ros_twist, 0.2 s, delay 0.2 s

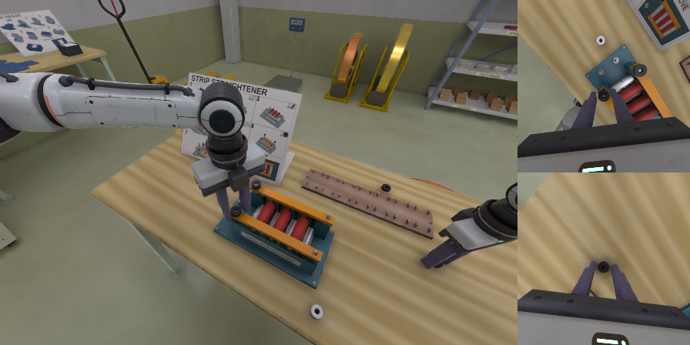R 378 -411 17, -1 0 -100, -30 95 0, 39. L 411 88 116, 0 1 -100, 61 -80 -1, 35. Base. Camera 150 8 516, 70 7 -72, 10 -100 0

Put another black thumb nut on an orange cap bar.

right_twist: {linear: {x: 0.000, y: 0.000, z: 0.000}, angular: {x: 0.00, y: 0.00, z: 0.00}}
right_gripper: {position: 0.000}
left_twist: {linear: {x: 0.000, y: 0.000, z: 0.000}, angular: {x: 0.00, y: 0.00, z: 0.00}}
left_gripper: {position: 0.035}
cmd_vel: {linear: {x: 0.000, y: 0.000}, angular: {z: 0.00}}
